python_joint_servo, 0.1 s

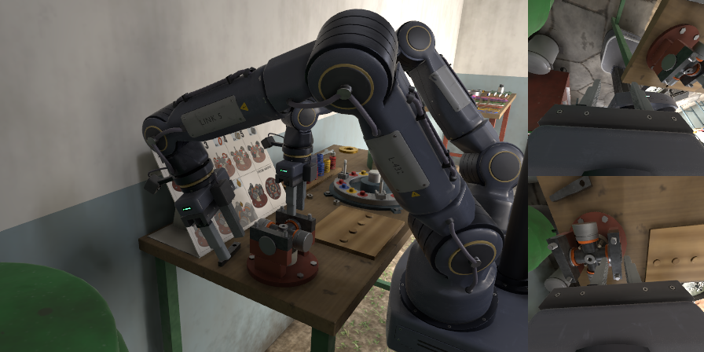R joints -31 47 14 87 -28 64 57, 422 77 983, -1 0 -100, 0 -100 0, 29. L joints 39 24 27 87 -19 88 7, 391 353 1024, -31 -25 -92, 26 -95 17, 54. Torso joints 532. Base. Camera -25 840 1375, 54 -77 -34, -82 -58 1
right.servo_j([-0.536, 0.816, 0.244, 1.522, -0.483, 1.117, 1.002])
right.gripper.move(0.029)
left.servo_j([0.684, 0.424, 0.468, 1.518, -0.332, 1.543, 0.125])
left.gripper.move(0.054)
torso.move(0.532)
base.move(0.000, 0.000, 0.000)

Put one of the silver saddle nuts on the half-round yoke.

right.servo_j([-0.543, 0.795, 0.250, 1.499, -0.470, 1.159, 0.994])
